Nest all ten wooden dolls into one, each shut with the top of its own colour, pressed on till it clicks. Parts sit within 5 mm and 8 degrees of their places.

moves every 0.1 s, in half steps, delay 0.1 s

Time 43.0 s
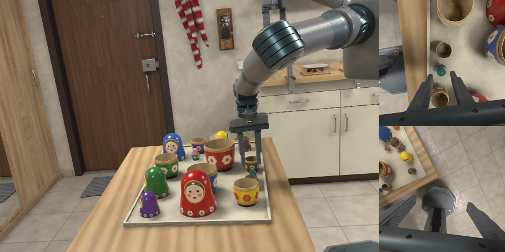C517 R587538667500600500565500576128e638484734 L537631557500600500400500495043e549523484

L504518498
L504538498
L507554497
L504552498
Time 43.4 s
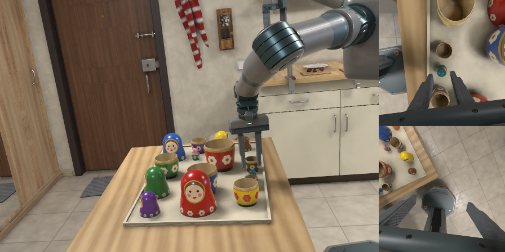C517 R587538667500600500565500576128e638484734 L537635557500600500400500495043e548525485

L503536499
L503518499
hold
hold
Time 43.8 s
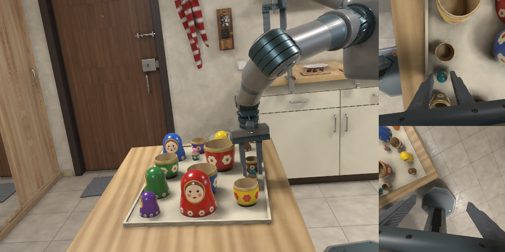C517 R587538667500600500565500576128e638484734 L537641557500600500400500495043e547528486

hold
hold
L502498501500500500460
L502498501500500500460
L503498499500500500460
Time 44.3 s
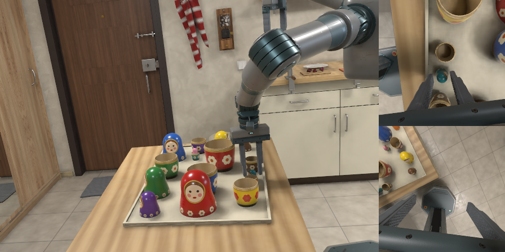C517 R587538667500600500565500576128e638484734 L537641557500600500400500495027e547528486

hold
L501484503
L497458508
L491424513
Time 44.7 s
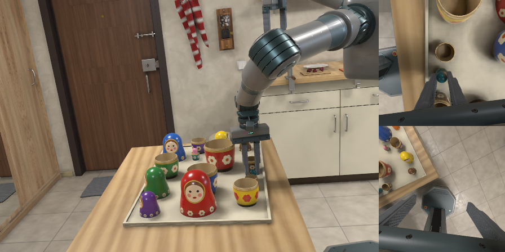C517 R587538667500600500565500576128e638484734 L537639557501600500400501495026e547527485

L488396518
L483380527
L475374534
L466384545
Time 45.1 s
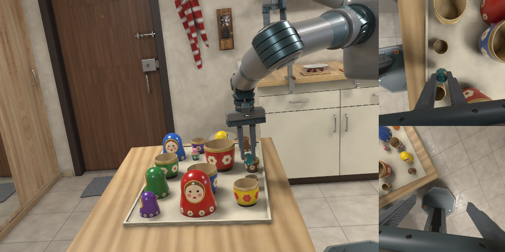C517 R587538667500600500565500576128e638484734 L534621561500600500400500495026e549522484

L455404559
L442432575
L430460590e432562572
L423480600e424566591
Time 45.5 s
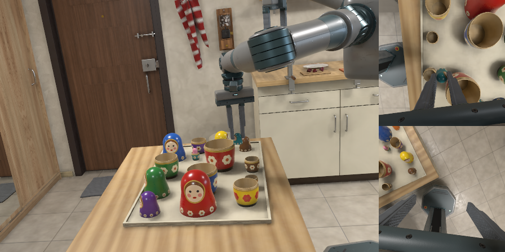C517 R587538667500600500565500576128e638484734 L525608572501600500400501495026e543528490

L419490607
L419494607
L417496606
L418496604
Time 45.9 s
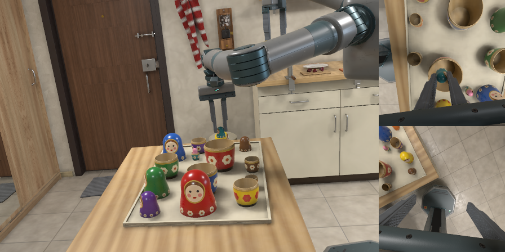C517 R587538667500600500565500576128e638484734 L511607590501600500400501495026e531538507

L418498604
L421504604
L422514602
L430534590
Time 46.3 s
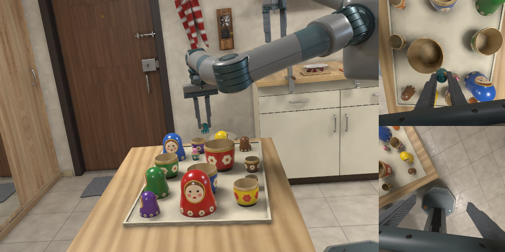C517 R587538667500600500565500576128e638484734 L497608607502600500400502495026e523545526

L443560573
L462576552
L479582529
L490566512
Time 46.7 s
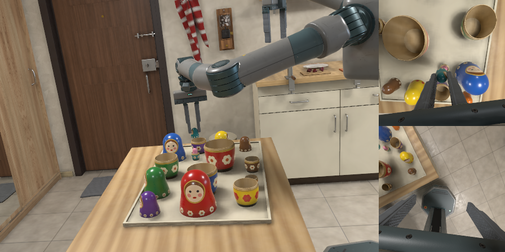C517 R587538667500600500565500576128e638484734 L488619618501600500400501495026e520551539

L498540503
hold
hold
hold
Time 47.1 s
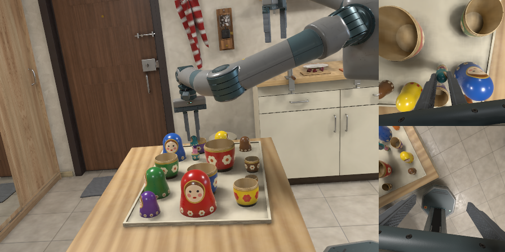C517 R587538667500600500565500576128e638484734 L488624618500600500400501495026e521553539

hold
L502520501
L502542501
L503556502
L503552502
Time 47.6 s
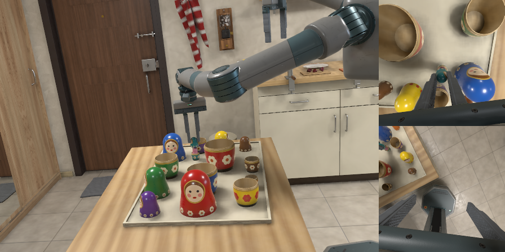C517 R587538667500600500565500576128e638484734 L488629618501600500400501495026e521555540

L503544502
L503534502
L503522499
hold
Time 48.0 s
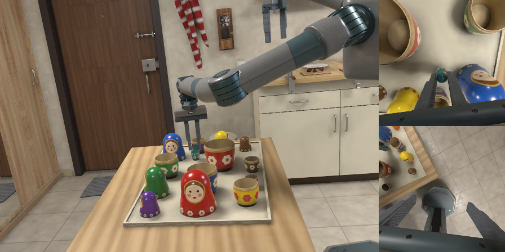C517 R587538667500600500565500576128e638484734 L488635619500600500400500495026e522557541

L504518498500500500500
hold
hold
hold
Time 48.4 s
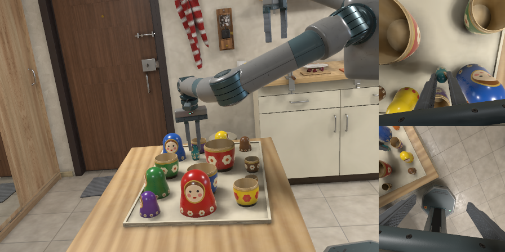C517 R587538667500600500565500576128e637484734 L488635619500600501400500494026e522558541

L504490498
L504460498e494478498
L506418494
L509380494
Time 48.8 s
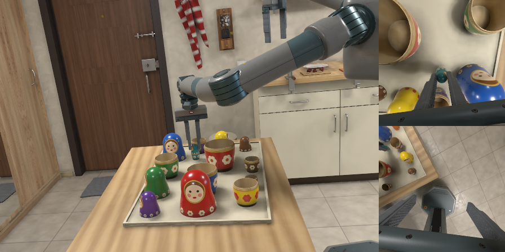C517 R586538667500600500565500576128e637484734 L487630618500600500400500494026e521555540

L514362485
L519362479
L525378466
L530400453
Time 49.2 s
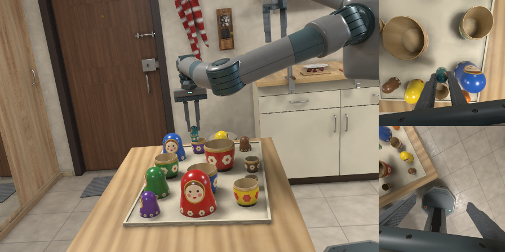C517 R587538667500600500565500576128e638484734 L490608615499600501400500495026e520546535

L544434428
L557462408
L568488391
L574502386
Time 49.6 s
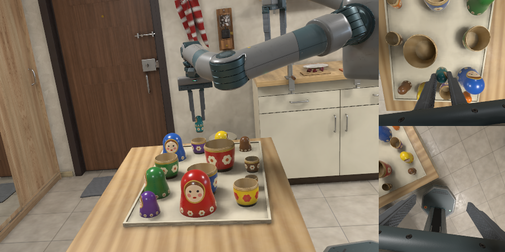C517 R587538667500600500565500576128e637484734 L498600602499600500400499494026e524540520

L575510384
L573514383
L573514383
L573514383
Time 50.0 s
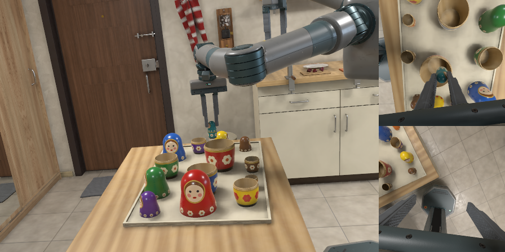C517 R587538667500600500565500576128e638484734 L509603582499600500400499495026e535534500

L576514383
L576516383
L575522384
L571528386e588426426
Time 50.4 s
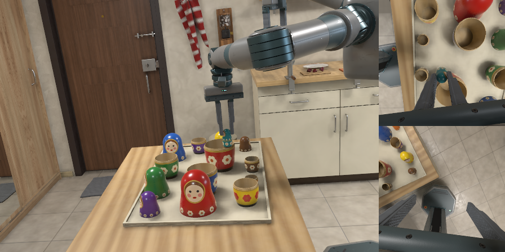C517 R587538667500600500565500576128e638484734 L521606563500600500400500495026e549521484

L568540391
L561552402
L550562423
L535564446
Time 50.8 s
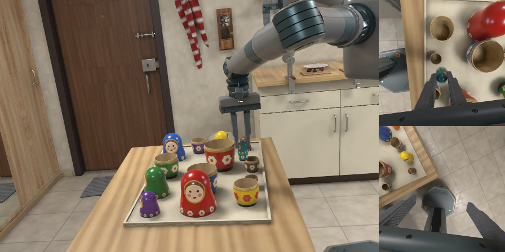C517 R587538667500600500565500576128e638484734 L531614546500600500400500494026e562510475

L520546473
hold
hold
hold
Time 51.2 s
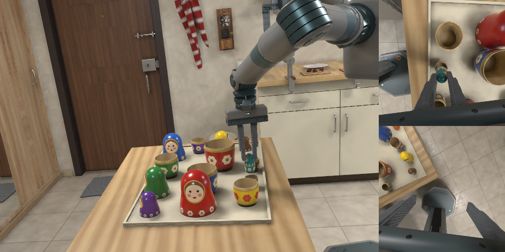C517 R587538667500600500565500576128e638484734 L533620542500600500400500495026e562510475

hold
L504520498
L505544496
L505564496
